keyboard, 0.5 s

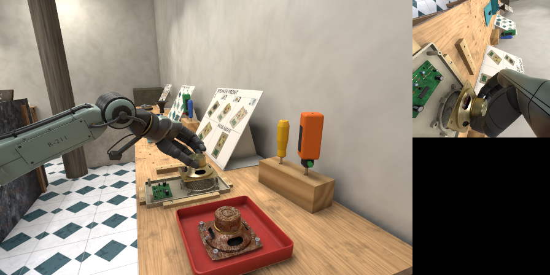R -43 226 601, 74 67 1, 0 -2 100, 44, tips 20 25 148, 28 87 150, 5 88 150, -16 80 146. Base. Camera 310, -1 26 97, 100 4 0

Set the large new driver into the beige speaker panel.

> d2 f12 s6 x15
